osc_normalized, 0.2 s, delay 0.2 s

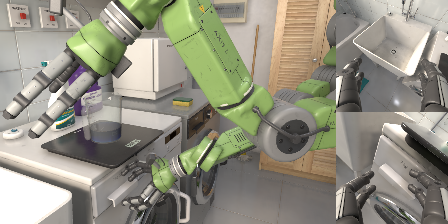R 619 251 778, 82 30 -50, 53 -73 43, 77, tips 18 -46 147, 18 47 147, -18 46 147, -18 -46 147. L 559 531 1109, 61 35 -71, 50 -87 0, 126, tips 18 74 147, 18 -74 147, -18 -74 147, -18 74 147. Camera 227 793 1211, 42 -86 -29, -90 -44 0

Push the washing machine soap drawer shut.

[0.028, 0.001, -0.003, 0.000, 0.000, 0.000, -0.25, 0.000, 0.000, 0.000, 0.000, 0.000, 0.000, 0.000, 0.000, 0.000, 0.000, 0.000, 0.000, -0.003, -0.002, 0.002, 0.000, 0.000, 0.000, -1.00, 0.000, 0.000, 0.000, 0.000, 0.000, 0.000, 0.000, 0.000, 0.000, 0.000, 0.000, 0.000]
